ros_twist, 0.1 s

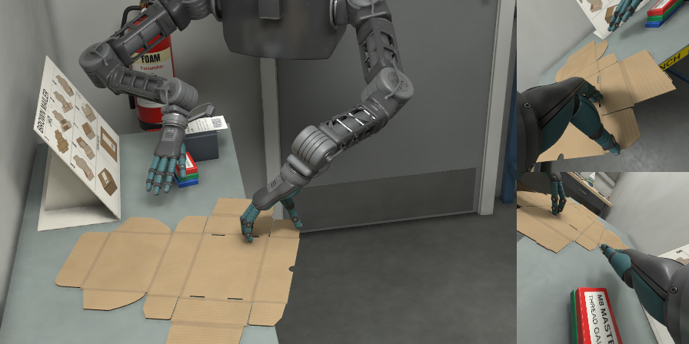R 565 -118 838, 17 1 -99, 98 9 17, 29, tips 56 104 74, 26 142 99, 5 153 102, -18 145 97. L 694 175 839, -1 5 -100, -41 91 5, 96, tips 15 9 124, 21 -102 125, 2 -104 124, -13 -103 122. Base. Camera 2157 675 1897, -81 -29 -51, -31 95 -5

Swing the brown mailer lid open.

right_twist: {linear: {x: 0.000, y: 0.000, z: 0.000}, angular: {x: 0.00, y: 0.00, z: 0.00}}
right_gripper: {position: 0.028}
right_thumb: {thumb_x: 0.000, thumb_y: 0.000, thumb_z: 0.000}
right_index: {index_x: 0.000, index_y: 0.000, index_z: 0.000}
right_middle: {middle_x: 0.000, middle_y: 0.000, middle_z: 0.000}
right_ring: {ring_x: 0.000, ring_y: 0.000, ring_z: 0.000}
left_twist: {linear: {x: -0.070, y: -0.032, z: -0.001}, angular: {x: 0.00, y: 0.00, z: 0.00}}
left_gripper: {position: 0.096}
left_thumb: {thumb_x: 0.000, thumb_y: 0.000, thumb_z: 0.000}
left_index: {index_x: 0.000, index_y: 0.000, index_z: 0.000}
left_middle: {middle_x: 0.000, middle_y: 0.000, middle_z: 0.000}
left_ring: {ring_x: 0.000, ring_y: 0.000, ring_z: 0.000}
cmd_vel: {linear: {x: 0.000, y: 0.000}, angular: {z: 0.00}}
